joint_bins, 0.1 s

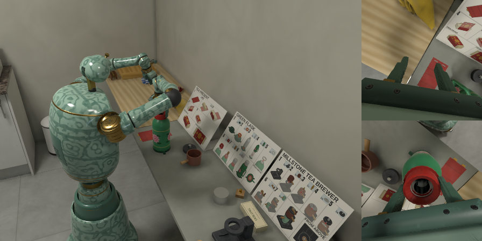R joints 118 13 -105 92 -100 95 -166, 475 -18 1015, 0 0 -100, -52 85 0, 70. L joints 107 45 -84 89 -134 105 14, 612 272 1073, 37 2 -93, 6 -100 0, 58. Torso joints 294. Base. Camera -369 -1338 1908, 52 68 -51, 80 -60 1

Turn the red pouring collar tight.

128 128 128 128 128 128 127 156 128 128 128 128 128 128 128 134 128 128 128 128
